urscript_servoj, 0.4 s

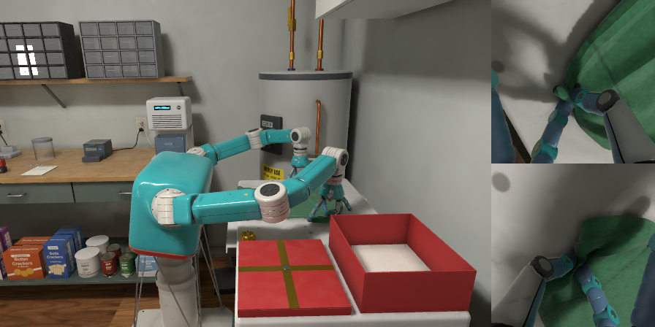R joints 102 39 -59 60 89 -107 -73, 602 -171 14, -1 0 -100, -44 90 1, 0, tips 0 -3 123, 91 0 113, 0 9 122, -91 0 113. L joints 104 50 -68 80 -80 100 -1, 554 177 16, 1 0 -100, 57 -82 1, 0, tips 0 5 123, 90 0 113, 0 -7 125, -88 0 116. Torso joints 215. Base. Camera 306 -1214 529, 0 96 -29, 100 -1 -2
servoj([1.7734, 0.6740, -1.0310, 1.0464, 1.5506, -1.8684, -1.2673]) # right
rq_move(255) # right
set_thumb([0.000, -0.003, 0.123]) # right
set_index([0.091, 0.000, 0.113]) # right
set_middle([0.000, 0.009, 0.122]) # right
set_ring([-0.091, 0.000, 0.113]) # right
servoj([1.8230, 0.8680, -1.1949, 1.3931, -1.3943, 1.7509, -0.0169]) # left
rq_move(255) # left
set_thumb([0.000, 0.005, 0.123]) # left
set_index([0.090, 0.000, 0.113]) # left
set_middle([0.000, -0.007, 0.125]) # left
set_ring([-0.088, 0.000, 0.116]) # left
set_torso([0.215])
set_base([0.000, 0.000, 0.0000])

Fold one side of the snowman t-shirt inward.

servoj([1.7750, 0.6726, -1.0331, 1.0401, 1.5493, -1.8706, -1.2713]) # right
rq_move(254) # right
set_thumb([0.000, 0.031, 0.087]) # right
set_index([0.081, 0.000, 0.120]) # right
set_middle([0.000, -0.034, 0.071]) # right
set_ring([-0.081, 0.000, 0.120]) # right
servoj([1.8224, 0.8636, -1.1963, 1.3842, -1.3966, 1.7502, -0.0310]) # left
set_thumb([0.000, -0.030, 0.088]) # left
set_index([0.082, 0.000, 0.119]) # left
set_middle([0.000, 0.038, 0.064]) # left
set_ring([-0.084, 0.000, 0.118]) # left
set_base([0.000, 0.000, 0.0004])
